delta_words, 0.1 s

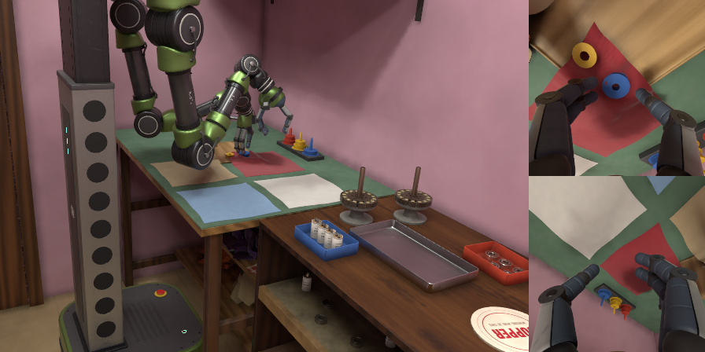R 65 462 1715, 17 98 12, -97 15 17, 49, tips 0 -34 145, 12 33 146, -12 33 146. L -42 600 1935, 0 100 2, 37 -2 93, 52, tips 0 35 145, 12 -34 146, -12 -34 147. Base. Camera 1445, 2 35 94, 100 -6 0

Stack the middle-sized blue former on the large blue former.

R right 0 open 1t500500500i500501500m500501500 L down 7 near 1 tipaway 0 open 1t500500500i500500500m500499500 B500500500
